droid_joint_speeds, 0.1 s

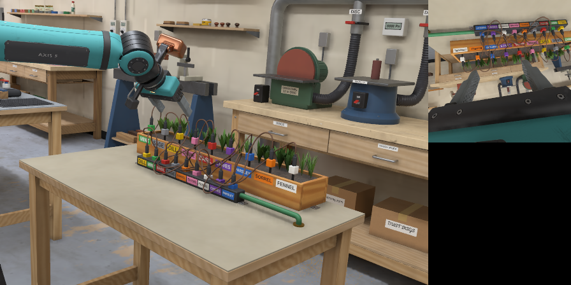R joints 33 -13 106 35 51 -51, 613 -239 299, 74 5 -67, -7 100 0, 80. Camera -398 -1068 505, 81 55 -22, 57 -82 6

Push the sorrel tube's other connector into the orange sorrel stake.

[-0.01, -0.01, 0.01, -0.01, 0.00, 0.01, 0.28]
